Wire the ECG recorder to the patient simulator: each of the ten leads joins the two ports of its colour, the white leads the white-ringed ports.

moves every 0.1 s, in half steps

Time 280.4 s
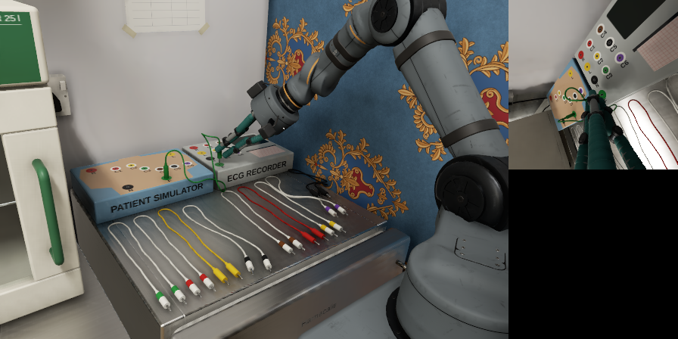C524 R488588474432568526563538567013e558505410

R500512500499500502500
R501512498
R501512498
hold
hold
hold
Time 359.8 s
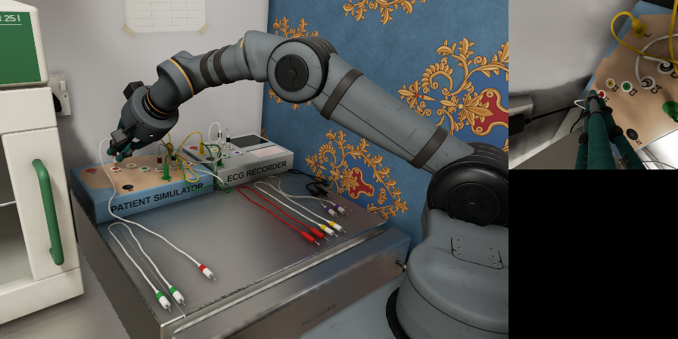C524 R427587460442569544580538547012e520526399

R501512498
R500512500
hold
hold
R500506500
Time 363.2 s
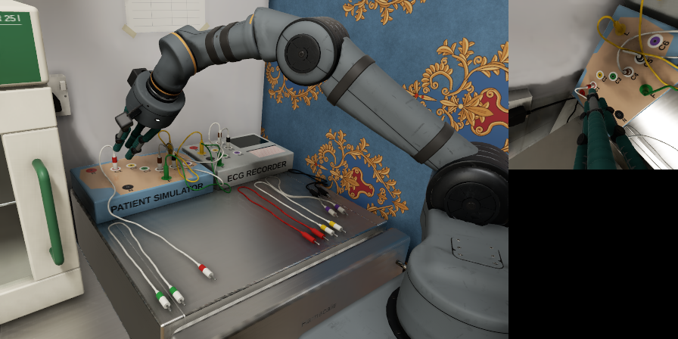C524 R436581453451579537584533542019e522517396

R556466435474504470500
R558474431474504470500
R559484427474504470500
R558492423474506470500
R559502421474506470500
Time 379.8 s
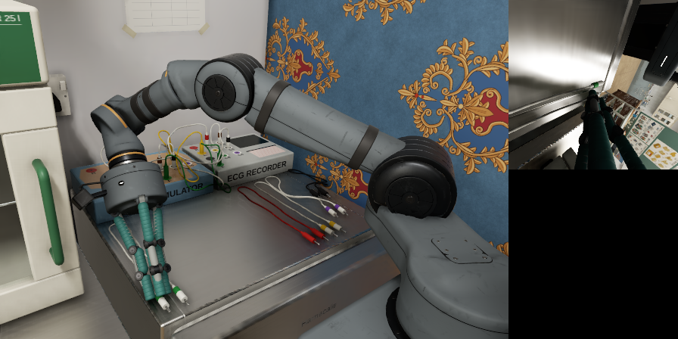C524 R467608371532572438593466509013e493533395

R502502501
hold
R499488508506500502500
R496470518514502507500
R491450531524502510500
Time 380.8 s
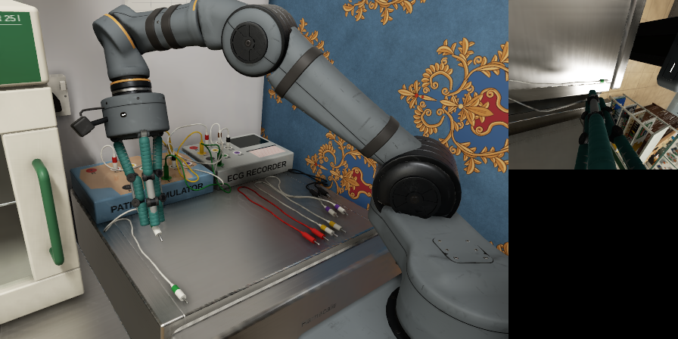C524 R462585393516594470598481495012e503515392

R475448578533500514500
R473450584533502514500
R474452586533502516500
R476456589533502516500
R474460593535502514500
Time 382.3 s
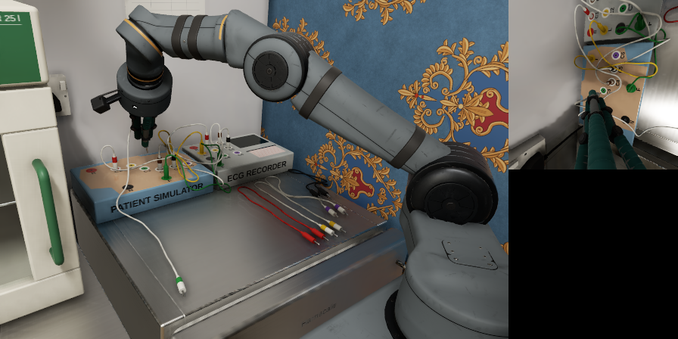C524 R443578461479578559595530494012e511524394

R495546507527500514500
R497536501518500508500
R499524497
R501514498
R500508500
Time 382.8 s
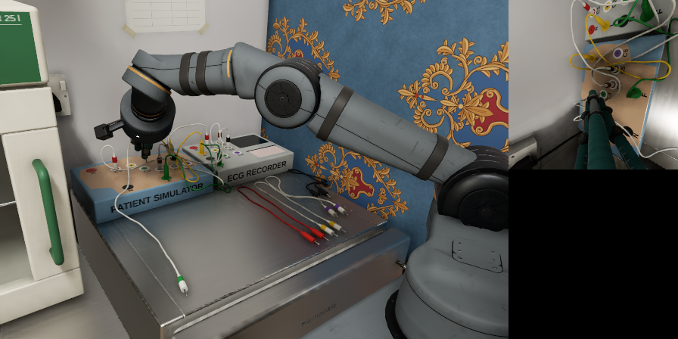C524 R442585461475570567593536498012e515532390

hold
hold
hold
hold
hold
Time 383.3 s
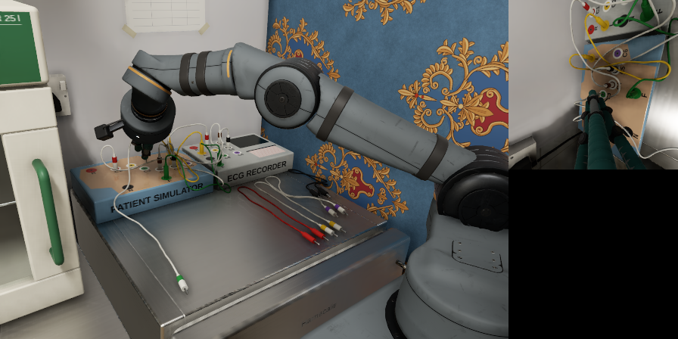C524 R442585461475570567593536497012e515533390

hold
hold
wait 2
R500504500497500508500
R498508499497500514500
R500508500497500516500
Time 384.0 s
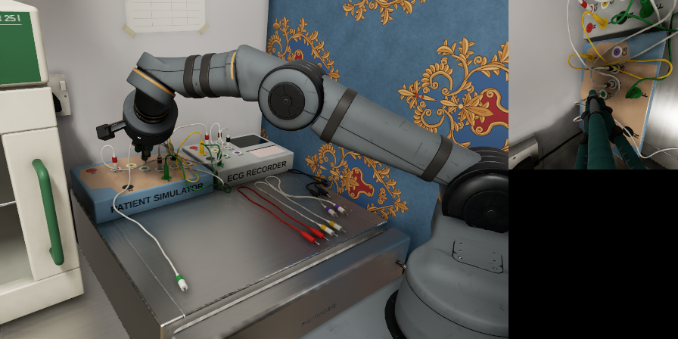C524 R442586461472569566591540497012e517534390

R501510498497500516500
R500512500
R500512500
R498512499
R500512500
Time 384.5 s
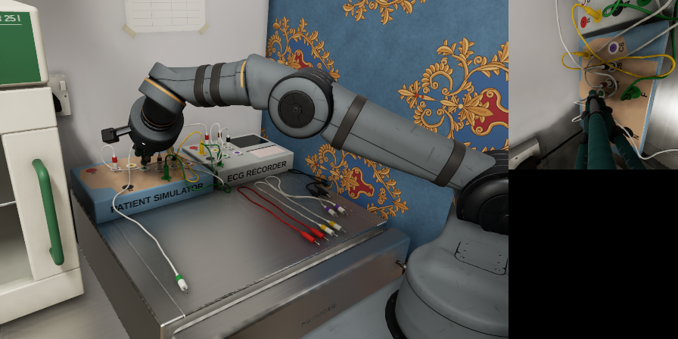C524 R442589461467568566588547496012e520536389

R502510501
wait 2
R500506500
R500510500
R500518500
R500526500
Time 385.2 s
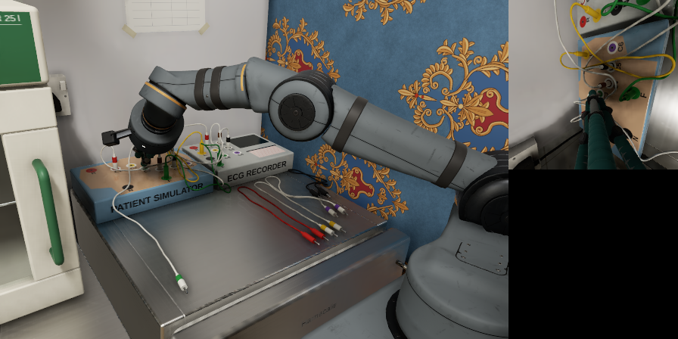C524 R442590461467567566588547497012e520537389

R501528498
R501530498496500499500
R502530501
R501522504
R499522504
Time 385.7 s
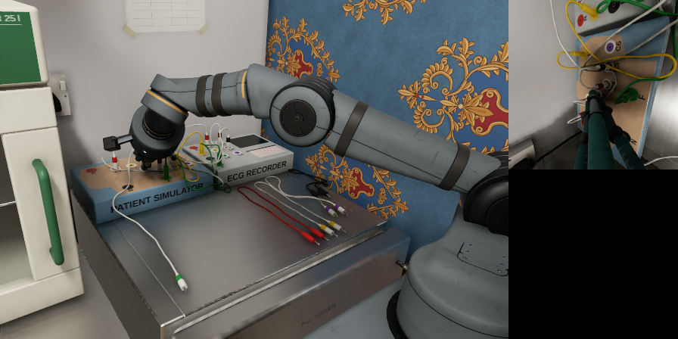C524 R442592461466566567588548497012e520539389

R499518504
R499508502
R500500500
hold
R500500500
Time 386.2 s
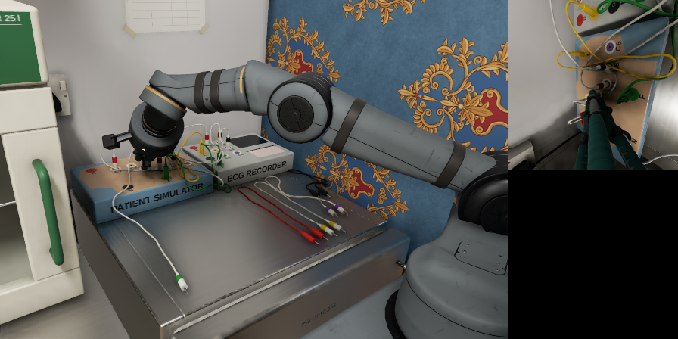C524 R442592461467568565588547496012e520537389

hold
hold
R500500500500500500510
R500500500500500500507
hold
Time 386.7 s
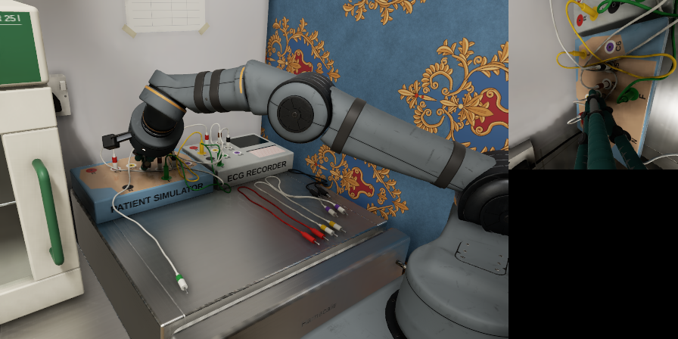C524 R442592461467568566588547496017e520537389

hold
R501498496
R506482487498500499500
R513466475492500497500
R521454458481498489500
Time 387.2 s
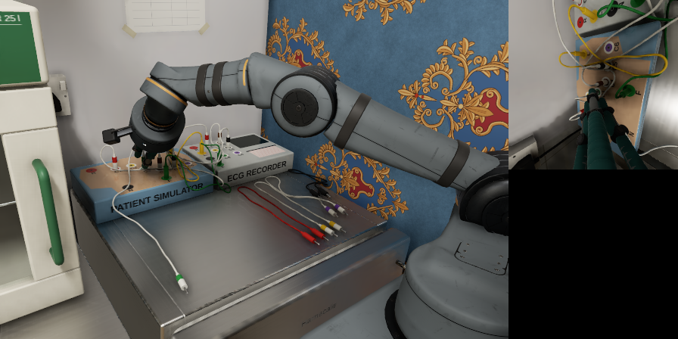C524 R444588458467570564589546495019e521533388

R523454447472496484500
R527456435468494483500
R532462426466494482500
R534468421466496482500
R531478416467496480500
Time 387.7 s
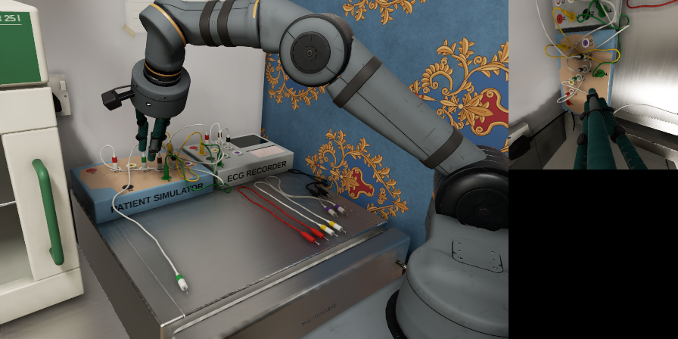C524 R452576440477589540595530489019e522516388

R531488416467496480500
R532496414464496481500
R535504412466496482500
R532512414467494480500e485494501
R532520414467494480500e484504503
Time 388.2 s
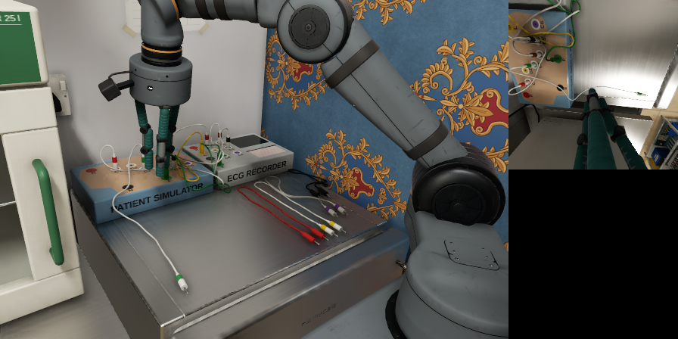C524 R460576417491599510599510488019e520509388

R531528416467496480500
R532534420466496482500
R529542423466494482500
R524544432466494482500
R520544443467496480500
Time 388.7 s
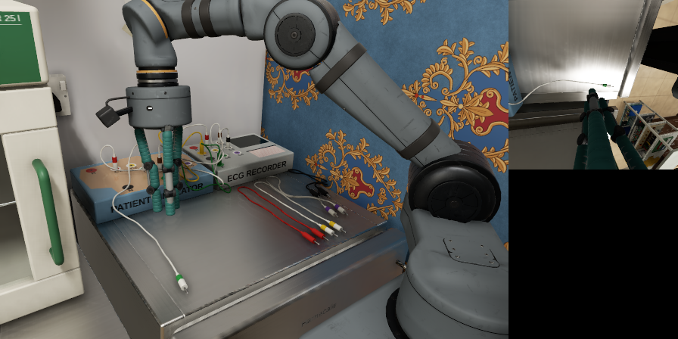C524 R468586396508598479599490493019e516512389

R517542457467496480500
R512536472469496485500
R508526484478498490500
R505516491489498494500
R502508494
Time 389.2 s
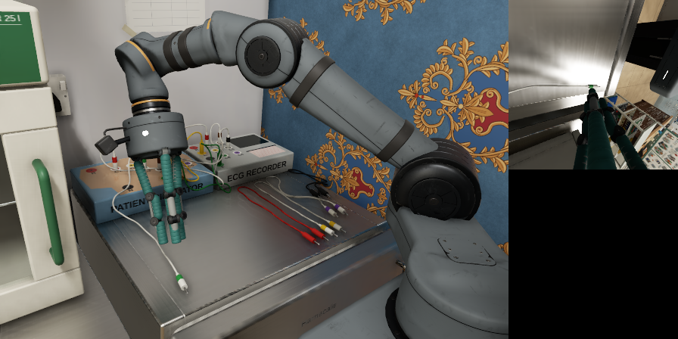C524 R471594388521588458597477500019e508520395

R501504498
R502502501500500500500
hold
hold
R505514491489500494500
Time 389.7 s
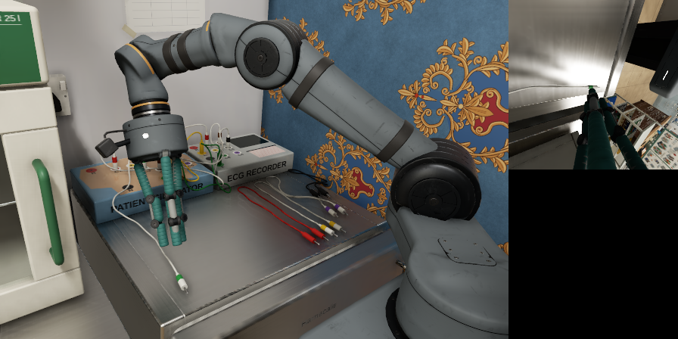C524 R471595388521588458597477500019e508520395

R508530484481500489500
R508538482475500487500
R510538482473500486500
R510536484479500488500
R506532489486500493500
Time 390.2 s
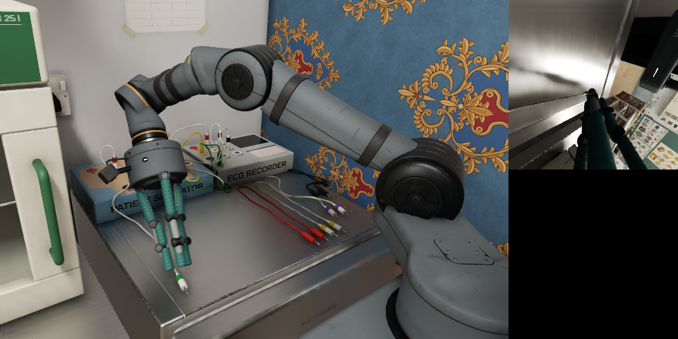C524 R474604384531574440594466506019e500531401

R505524493492500497500
R503516499
R500508500e503510499
hold
hold
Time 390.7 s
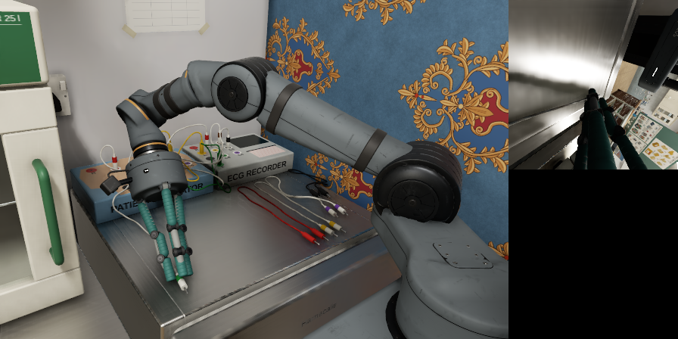C524 R474607383531571438594465508019e498535402

hold
R500504500502500501490
R500504500500500500490
R500504500500500500490
hold
hold
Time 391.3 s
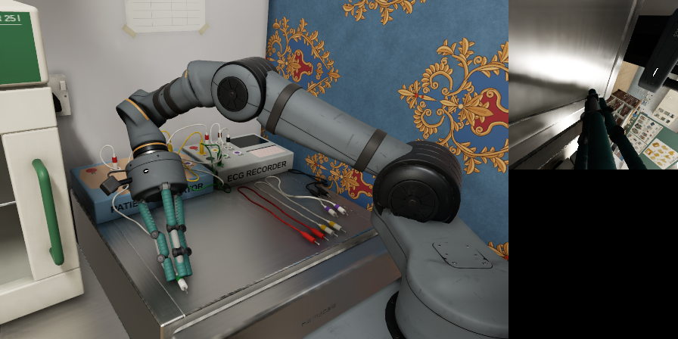C524 R474608383531572438594466507015e499535402

R500504500500500500483
hold
hold
hold
hold
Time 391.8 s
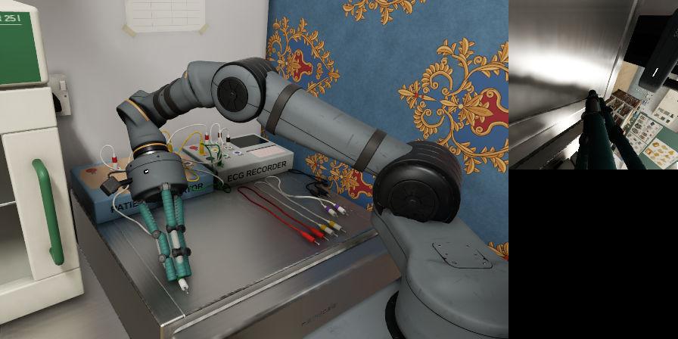C524 R474608383531571437594466507012e499535402

R499498502502500501500
R501482511506496506500
R505462523513494513500
R508442543519492519500
R509430558520490522500
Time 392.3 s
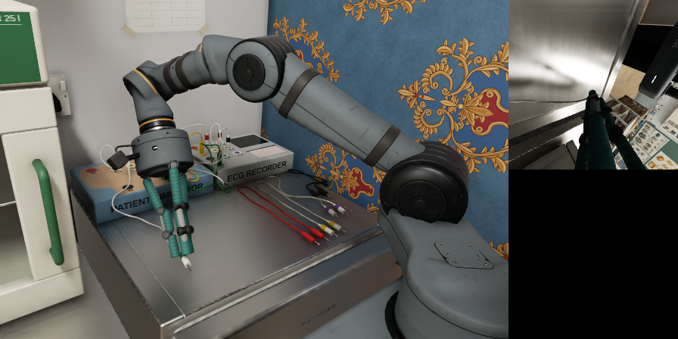C524 R475598390525581448597476509012e504526401

R511430572522488522500
R512434580522488522500
R513436585521488524500
R513440585521488524500
R514444589522488522500
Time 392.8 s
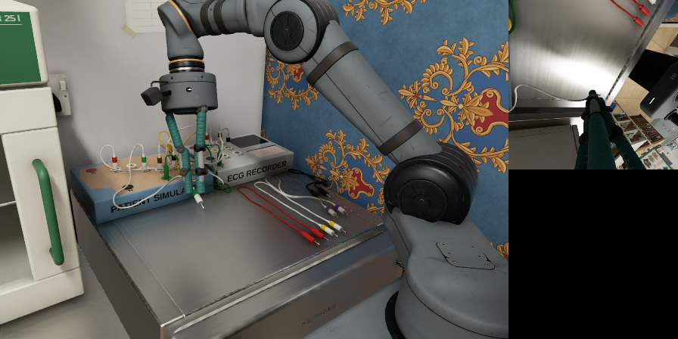C524 R479580412509594468598496517012e518512401

R515448590522488522500
R515452592523488525500e546484514
R514454594523488525500
R515458596523488525500
R514462600523488525500
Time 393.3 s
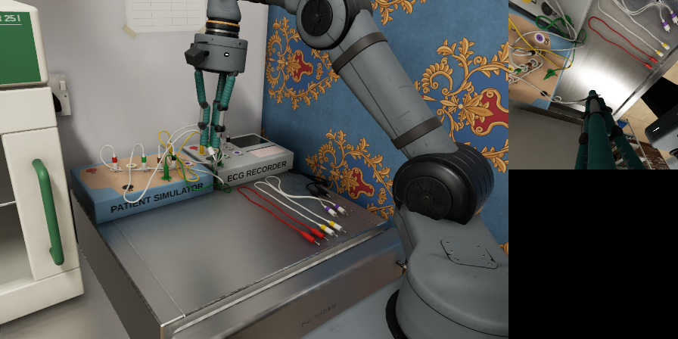C524 R483567438489599489595514530012e530507405

R514466600523488525500
R516472601522490527500
R516480605522490527500
R515488605523488525500
R515504605525488526500e548530533
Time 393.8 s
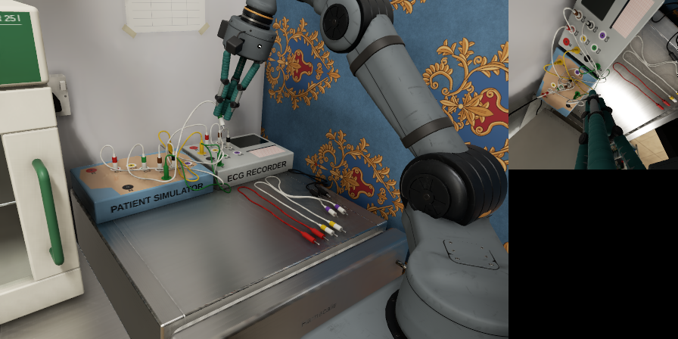C524 R488562467467594507586527544012e540509413

R513520602524490527500
R513542591524490527500
R511562578524490527500
R506570551522490529500
R502568530522488529500
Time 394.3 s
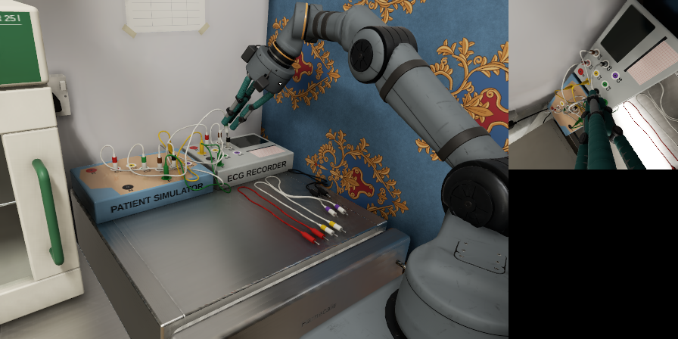C524 R491576487444580521573535559012e555521419

R499560515522488527500
R497548503520490522500e542560476
R498532499511496512500e523542483
R497520497502498505500e506518496
R497514497
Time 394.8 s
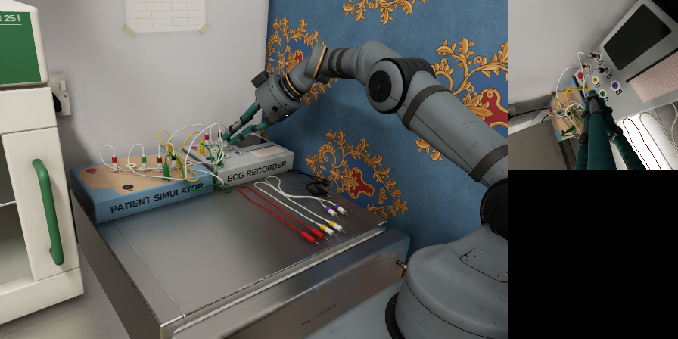C524 R491585489433570527564536568012e563533415

R498506499
hold
hold
hold
hold
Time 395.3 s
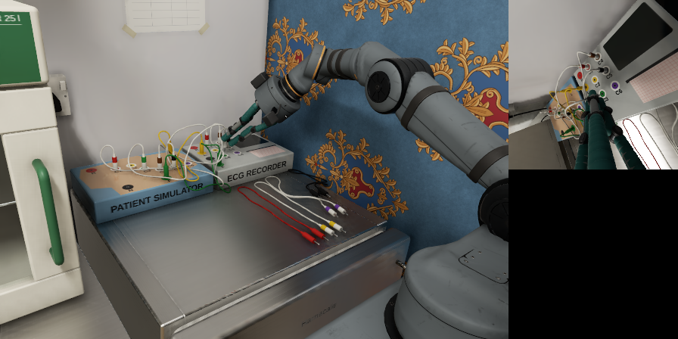C524 R491585489433570526564536568012e563533415

R499508497501500503500
R499514497503500503500
R498514499
R498512499
R500514500
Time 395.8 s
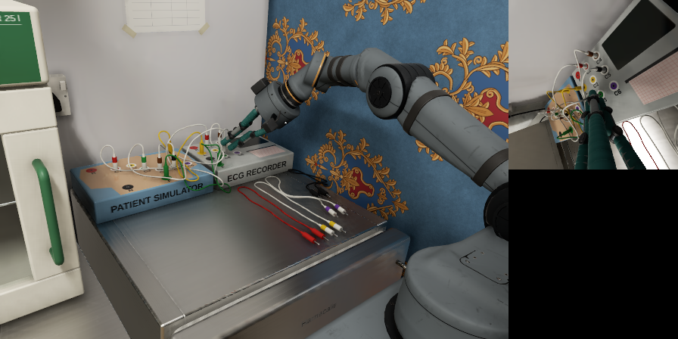C524 R490589488432568528564536568012e564535415

R500512500
R501510498
hold
hold
R499516497
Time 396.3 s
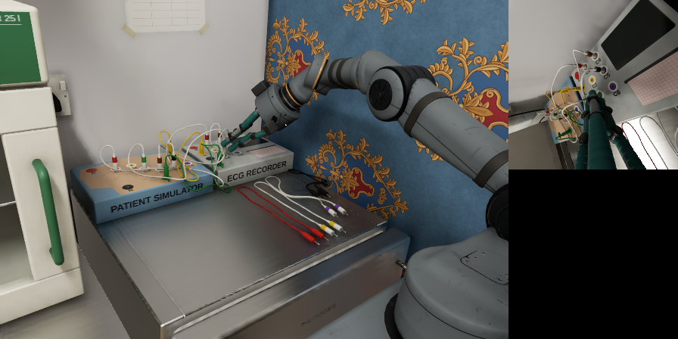C524 R490589488432568528564536568012e564536414

R499526497
R499528497
R499528496
R498528499
R497526501
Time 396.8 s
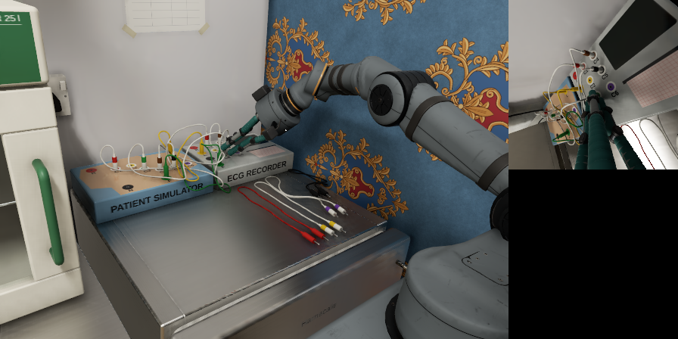C524 R490592488431567528563536569012e565538414

hold
R496520499
R496510499
R499502497
R499500497
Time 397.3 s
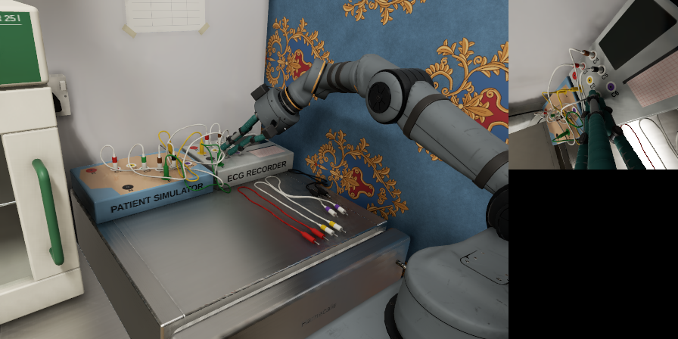C524 R490592489432568528564536568012e564537415

hold
hold
R501500498500500500510
R501500498500500500507
hold
hold
